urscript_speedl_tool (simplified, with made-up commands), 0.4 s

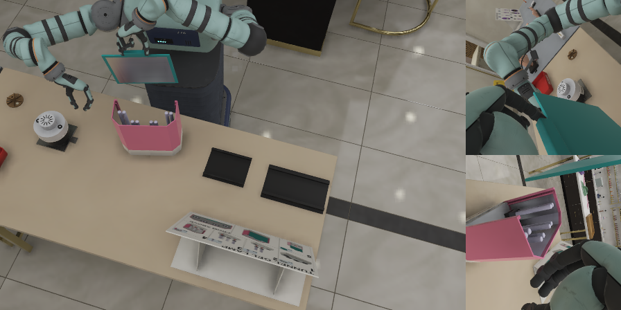R -442 1149 732, -2 89 -46, 100 -1 -6, 17, tips 12 25 104, 20 54 105, 5 54 105. L -259 989 814, 5 97 -22, 100 -5 -2, 37, tips 13 -4 105, 13 -72 106, 5 -37 53. Base. Camera 1406, 2 90 44, 100 -2 0

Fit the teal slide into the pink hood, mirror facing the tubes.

right: speedl(in_tool([-0.001, 0.000, 0.001, 0.00, 0.00, 0.00]), a=5)
right: rq_move(202)
right: set_thumb([0.000, 0.000, 0.000])
right: set_index([0.000, 0.000, 0.000])
right: set_middle([0.000, 0.000, 0.000])
left: speedl(in_tool([-0.073, -0.009, 0.045, -0.01, 0.06, -0.03]), a=5)
left: rq_move(184)
left: set_thumb([0.004, 0.000, -0.002])
left: set_index([0.000, 0.000, 0.000])
left: set_middle([0.000, -0.001, -0.003])
set_base([0.000, 0.000, 0.000])
